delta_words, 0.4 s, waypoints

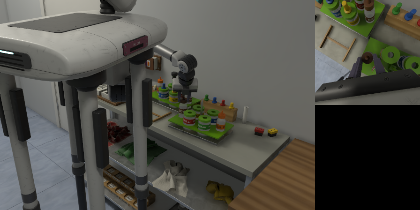R 137 576 1324, 1 91 41, 100 0 -2, 32. Base. Camera 709, 1 42 91, 100 -2 0

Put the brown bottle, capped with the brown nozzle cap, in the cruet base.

R down 14 away 1 cw 6 close 10 B500500500
